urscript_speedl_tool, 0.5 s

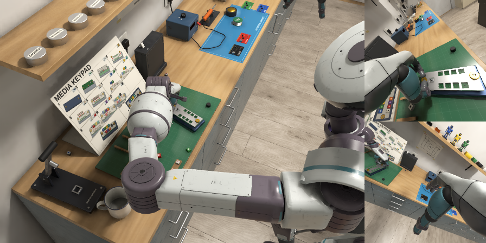R 486 692 1161, 0 100 0, -86 0 51, 119, tips 21 -14 152, 30 130 154, 6 130 155. L -33 1058 969, -1 100 -1, -24 -1 -97, 2, tips 25 -42 132, 27 -74 135, 9 -54 86. Camera 1097, 1 77 64, 100 -1 0

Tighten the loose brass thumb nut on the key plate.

speedl(in_tool([0.000, 0.000, 0.000, 0.00, 0.00, 0.00]), a=5) # right
rq_move(0) # right
set_thumb([0.000, 0.000, 0.000]) # right
set_index([0.000, 0.000, 0.000]) # right
set_middle([0.000, 0.000, 0.000]) # right
speedl(in_tool([0.004, -0.006, 0.001, 0.00, 0.00, 1.32]), a=5) # left
rq_move(254) # left
set_thumb([0.000, 0.000, 0.000]) # left
set_index([0.000, 0.003, 0.001]) # left
set_middle([0.000, 0.000, -0.012]) # left
